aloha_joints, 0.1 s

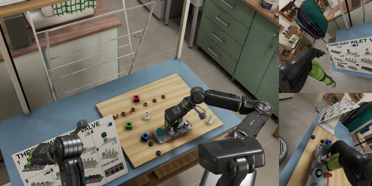R joints 110 111 -106 126 106 -61 -32, 312 -373 72, 4 3 -100, 72 70 5, 4, tips 15 33 124, 16 60 125, 7 44 66, -10 42 59, -21 40 54. L joints 117 29 -74 72 78 -97 41, 566 164 371, 0 0 -100, -100 0 0, 96, tips 15 12 123, 21 -106 124, 4 -106 125, -13 -107 122, -28 -104 102. Torso joints 390. Base. Camera 112 527 1287, 26 -63 -73, -91 -42 3
[2.035, 0.504, -1.298, 1.252, 1.362, -1.695, 0.715, 1.00, 0.015, 0.012, 0.123, 0.021, -0.106, 0.124, 0.004, -0.106, 0.125, -0.013, -0.107, 0.122, -0.028, -0.104, 0.102, 1.918, 1.932, -1.844, 2.198, 1.851, -1.072, -0.564, 0.04, 0.015, 0.033, 0.124, 0.016, 0.060, 0.125, 0.007, 0.044, 0.066, -0.010, 0.042, 0.059, -0.021, 0.040, 0.054, 0.390, 0.000, 0.000, 0.000]

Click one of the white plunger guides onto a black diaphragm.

[2.035, 0.500, -1.299, 1.246, 1.361, -1.694, 0.714, 1.00, 0.015, 0.012, 0.123, 0.021, -0.106, 0.124, 0.004, -0.106, 0.125, -0.013, -0.107, 0.122, -0.028, -0.104, 0.102, 1.898, 1.938, -1.879, 2.198, 1.836, -1.036, -0.585, 0.00, 0.016, 0.039, 0.123, 0.017, 0.054, 0.123, 0.007, 0.044, 0.066, -0.010, 0.042, 0.058, -0.021, 0.040, 0.054, 0.389, 0.000, 0.000, 0.000]
